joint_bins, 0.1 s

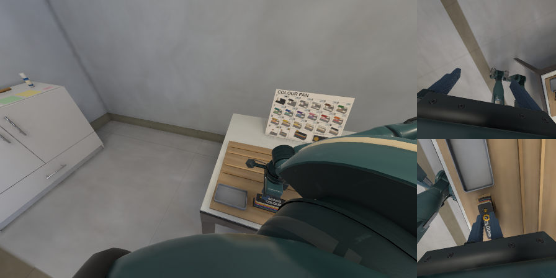R joints 65 104 -108 140 -121 60 6, 191 -374 101, 0 -1 -100, 60 -80 0, 15. L joints 140 64 -123 105 113 -98 36, 405 339 400, 0 0 -100, 0 -100 0, 110. Torso joints 341. Base. Head -35 41. Camera 99 -48 612, 62 -43 -66, -57 -82 0

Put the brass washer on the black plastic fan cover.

128 126 128 127 127 128 130 29 128 128 128 128 128 128 128 255 128 128 128 128 128 128
